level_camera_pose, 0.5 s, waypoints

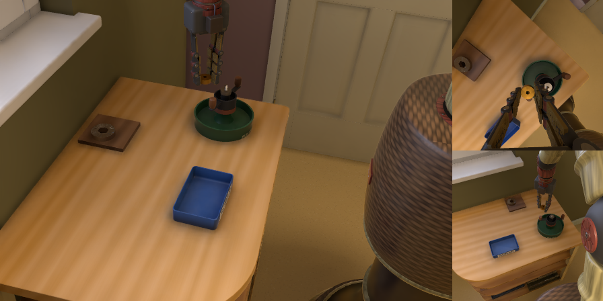R -10 601 1030, 2 100 0, 87 -1 50, 29. Base. Camera 1479, 4 63 78, 100 -7 0
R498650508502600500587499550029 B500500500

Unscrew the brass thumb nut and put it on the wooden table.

R481653501501600500598499518020
